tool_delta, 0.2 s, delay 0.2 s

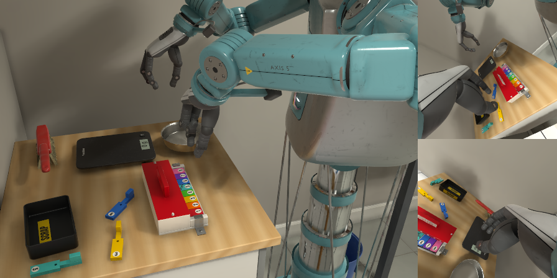R -112 390 972, 0 100 1, -99 0 -14, 29, tips 15 25 124, 24 67 126, 6 69 125. L -25 385 658, -15 99 -6, 38 0 -92, 13, tips 15 -26 124, 15 -64 125, 6 -44 74. Base. Camera 641, 0 49 87, 100 0 0

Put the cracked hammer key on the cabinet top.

R596512495500501487485t500504499i500497499m500496499 L500515497501499511487t500493500i500504500m500501500 B500500500
